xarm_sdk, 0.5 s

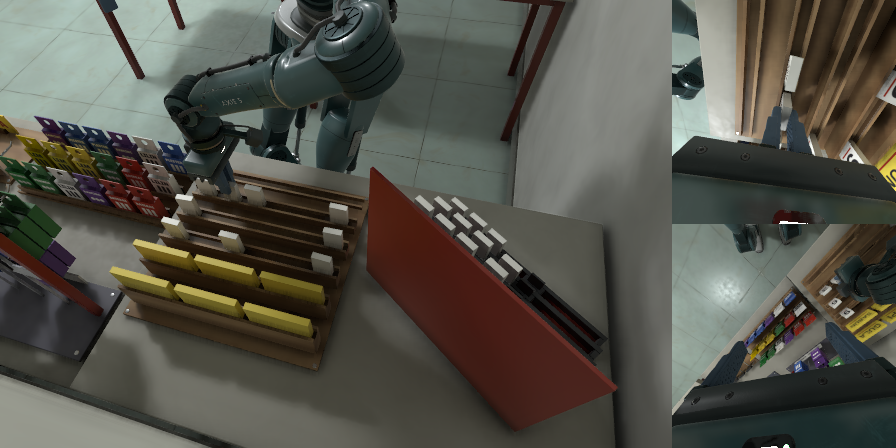R 416 26 374, 0 0 -100, 0 100 0, 110. L 396 229 61, -1 0 -100, 85 53 -1, 10. Base. Camera 548 776 695, -33 -44 -84, -76 65 -4
right.set_servo_cartesian([415.9, 25.5, 374.4, 180.0, 0.0, 180.0])
right.set_gripper_position(850)
left.set_servo_cartesian([396.1, 229.1, 60.6, -179.4, -0.2, 122.0])
left.set_gripper_position(77)
base.move(0.0, 0.0, 0.0)

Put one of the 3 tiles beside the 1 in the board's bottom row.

left.set_servo_cartesian([394.5, 231.1, 102.2, -179.4, -0.2, 122.0])
left.set_gripper_position(0)
base.move(0.0, -0.1, 0.0)
